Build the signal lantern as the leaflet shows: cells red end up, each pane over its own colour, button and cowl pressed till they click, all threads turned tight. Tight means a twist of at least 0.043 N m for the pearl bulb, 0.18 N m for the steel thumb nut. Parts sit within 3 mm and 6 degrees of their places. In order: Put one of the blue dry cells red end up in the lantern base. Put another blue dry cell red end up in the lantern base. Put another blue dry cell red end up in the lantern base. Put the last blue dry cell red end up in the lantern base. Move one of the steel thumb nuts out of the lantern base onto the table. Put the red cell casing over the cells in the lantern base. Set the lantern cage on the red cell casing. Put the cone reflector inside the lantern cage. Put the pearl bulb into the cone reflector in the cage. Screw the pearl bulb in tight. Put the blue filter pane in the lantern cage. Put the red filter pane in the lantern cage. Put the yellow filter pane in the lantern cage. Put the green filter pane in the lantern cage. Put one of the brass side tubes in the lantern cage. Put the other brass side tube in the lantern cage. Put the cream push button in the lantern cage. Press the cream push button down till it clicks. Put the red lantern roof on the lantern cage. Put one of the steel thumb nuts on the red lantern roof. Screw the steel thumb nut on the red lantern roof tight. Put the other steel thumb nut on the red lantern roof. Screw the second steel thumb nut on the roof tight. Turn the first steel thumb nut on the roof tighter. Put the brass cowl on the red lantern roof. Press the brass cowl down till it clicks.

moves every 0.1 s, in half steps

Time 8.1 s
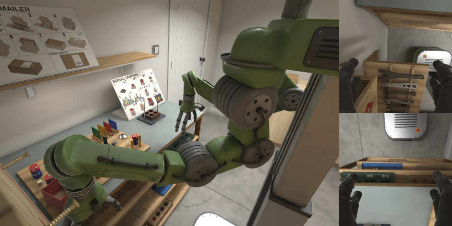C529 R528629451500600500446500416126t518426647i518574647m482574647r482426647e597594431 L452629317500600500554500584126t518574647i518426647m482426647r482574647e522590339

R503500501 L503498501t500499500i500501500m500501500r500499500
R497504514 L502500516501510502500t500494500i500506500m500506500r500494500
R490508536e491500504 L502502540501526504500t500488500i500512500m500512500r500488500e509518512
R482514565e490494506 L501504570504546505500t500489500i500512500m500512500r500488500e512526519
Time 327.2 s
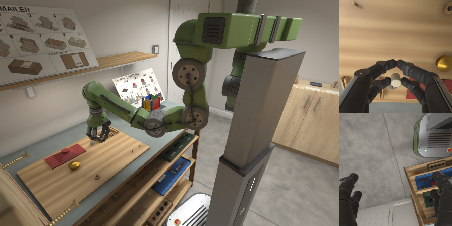C529 R632638523500600500424500435126t518426647i518574647m482574647r482426647e594600461 L420635427495600502442499418000t518507646i518495646m482486646r482517647e492600407

L568478589499500496500
L567480587
L569480586
L570480585500500497500
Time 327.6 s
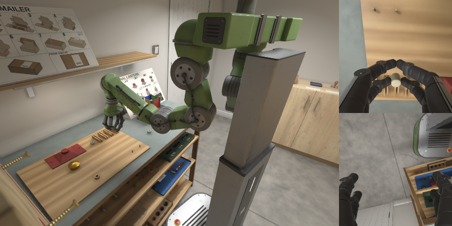C529 R632638523500600500424500435126t518426647i518574647m482574647r482426647e594600461 L434631445496600501443499418000t518507646i518495646m482486646r482517647e498598411

L570480585
L572482583
L575486581
L577492580
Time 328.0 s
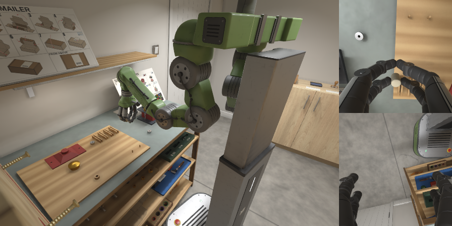C529 R633638523500600500424500435126t518426647i518574647m482574647r482426647e594600461 L449628462497600500443499418000t518507646i518495646m482486646r482517647e504595414

L577494580503500500500
L578496579
L578496579504500502500
L577496580
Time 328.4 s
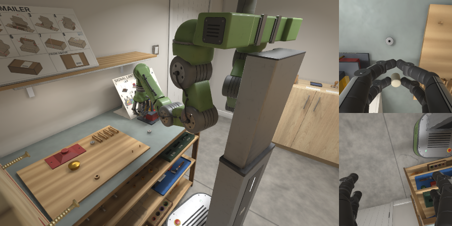C529 R633638523500600500424500435126t518426647i518574647m482574647r482426647e594600461 L465627479495600502443499418000t518507646i518495646m482486646r482517647e507595419

L577496580504500502500
L574496579
L572494581504498502500i500504498
L568494584
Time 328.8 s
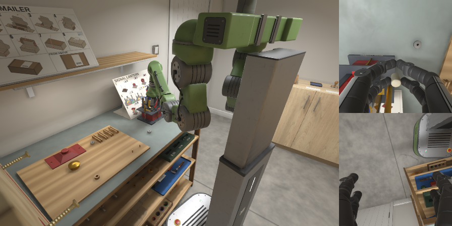C529 R633638523500600500424500435126t518426647i518574647m482574647r482426647e594600461 L480626496494600503444499417000t518507646i518495646m482486646r482517647e509595427

L560494580504500502500
L546494576
L531500560504500502500
L517512535
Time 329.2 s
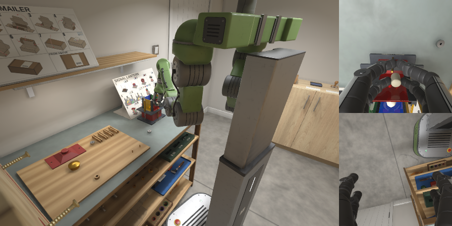C529 R633638524500600500424500435126t518426647i518574647m482574647r482426647e594600461 L489626510492600504444499417000t518507646i518495646m482486646r482517647e511595439

L505516514
L500510500
Li500503499
hold
